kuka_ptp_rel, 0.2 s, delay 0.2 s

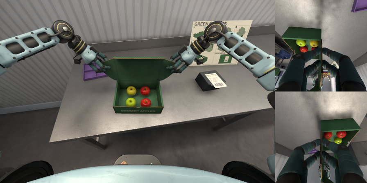R joints 79 50 -72 84 -70 79 35, 546 -172 186, 3 56 -83, -100 7 1, 0, tips 19 -6 130, 19 6 130, -19 7 130, -19 -6 130. L joints 99 50 -101 83 -54 68 29, 548 165 186, 2 -56 -83, 100 5 -1, 0, tips 19 8 128, 19 -5 129, -19 -6 129, -19 7 129. Torso joints 670. Base. Head 0 54. Camera 129 0 560, 58 0 -81, 0 -100 0

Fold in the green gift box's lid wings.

R: PTP_REL {A1 0.84, A2 4.03, A3 -2.05, A4 11.25, A5 -10.49, A6 -5.72, A7 23.60}
L: PTP_REL {A1 5.93, A2 3.00, A3 -6.03, A4 11.08, A5 -12.10, A6 -7.29, A7 25.42}
L: GRIP(0.5)
